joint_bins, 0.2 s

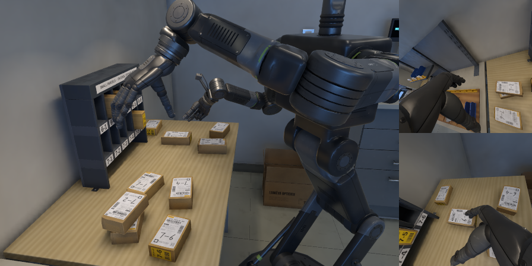R joints -27 32 26 135 4 -91 140, 299 -497 962, 77 -10 -63, -43 -82 -38, 96, tips 15 -12 123, 24 105 125, 6 106 126, -10 40 66, -21 39 59. L joints 96 27 -74 87 -118 89 -123, 565 93 1203, 0 0 -100, -100 0 0, 96, tips 15 12 123, 21 -106 124, 4 -106 125, -13 -107 122, -28 -104 102. Torso joints 384. Base. Camera 641 686 1412, -30 -87 -40, -94 33 -3

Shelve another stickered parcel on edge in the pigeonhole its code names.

105 125 120 112 91 157 130 255 128 128 128 128 128 128 128 128 128 128 128 128 128 128 128 128 128 128 128 128 128 128 255 128 128 128 128 128 128 128 128 128 128 128 128 128 128 128 127 128 128 128
